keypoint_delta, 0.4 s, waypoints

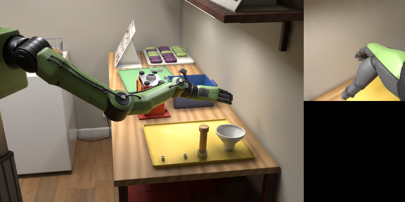R 283 585 1369, 51 54 67, 85 -16 -51, 96, tips 16 -12 123, 21 106 124, 4 106 125, -12 107 122. Base. Camera 763, 0 40 91, 100 1 0

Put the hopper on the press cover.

R500548500501500500500499500t500500500m500500500 B500500500
